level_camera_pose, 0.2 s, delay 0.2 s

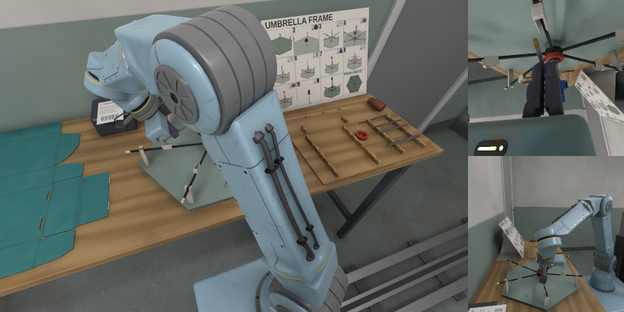R -160 404 443, 44 89 14, -31 0 95, 3. Base. Camera 1267, 0 75 66, 100 0 0
R460601361544589514469500595003 B500500500

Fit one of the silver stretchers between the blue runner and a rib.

R459603362543589515468500595000
